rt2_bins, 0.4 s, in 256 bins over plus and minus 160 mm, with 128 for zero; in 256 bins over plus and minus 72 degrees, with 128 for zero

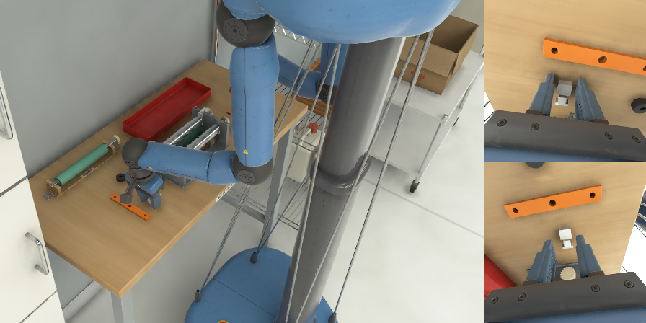R 322 -226 876, 0 21 -98, -100 0 0, 34. L 328 226 836, 0 -21 -98, 100 0 0, 34. Base. Camera -388 1014 1992, 35 -64 -68, -83 -55 9

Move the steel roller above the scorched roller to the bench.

0 129 168 180 123 128 128 134 128 128 128 128 128 128 164 128 128 128
